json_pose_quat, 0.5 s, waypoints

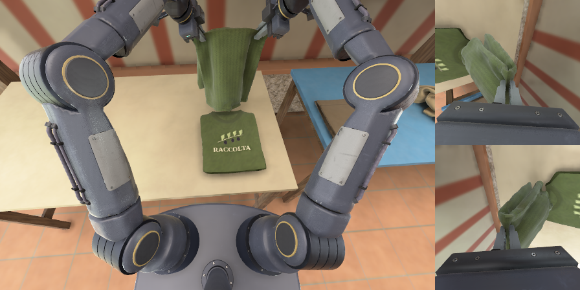R 698 -138 409, 47 41 -78, -83 -7 -55, 7. L 681 59 410, 54 -33 -78, 83 7 55, 8. Base. Camera 42 0 733, 52 0 -86, 1 -100 0
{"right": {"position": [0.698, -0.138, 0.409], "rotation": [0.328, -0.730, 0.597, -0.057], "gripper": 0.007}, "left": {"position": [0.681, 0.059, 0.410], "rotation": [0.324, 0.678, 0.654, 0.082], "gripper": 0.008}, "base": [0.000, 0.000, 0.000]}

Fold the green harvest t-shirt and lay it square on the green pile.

{"right": {"position": [0.698, -0.138, 0.410], "rotation": [0.329, -0.729, 0.597, -0.057], "gripper": 0.005}, "left": {"position": [0.681, 0.059, 0.411], "rotation": [0.325, 0.678, 0.654, 0.082], "gripper": 0.005}}
